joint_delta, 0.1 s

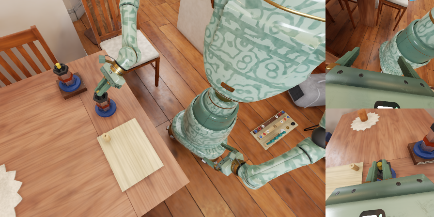R joints 28 75 -60 114 9 -59 -67, 480 -431 891, 79 -22 -57, -28 -96 -1, 15. L joints 15 32 -42 78 110 -77 101, 308 127 701, -21 -74 -64, -96 27 0, 110. Torso joints 362. Base. Camera 666 28 1544, -40 -26 -88, -62 78 5

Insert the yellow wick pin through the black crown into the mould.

R496494498492491503504486 L500500500499500500500500 B500500500
